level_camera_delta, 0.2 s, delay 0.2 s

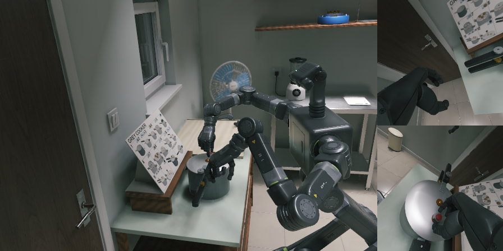R 58 728 1391, 1 100 0, -40 1 -92, 19, tips 15 23 124, 16 71 126, 6 43 74, -10 40 66, -21 39 60. L 76 607 957, 0 100 0, 100 0 4, 44, tips 15 -17 124, 24 -76 125, 6 -77 126, -10 -41 66, -21 -39 60. Base. Camera 911, -3 38 92, 100 7 0

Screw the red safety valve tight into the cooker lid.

R500501500499455501499t500500500i500499500m500500499r500500500l500500500 L499501499500500500499t500500500i500500500m500501500r500500500l500500500 B500500500
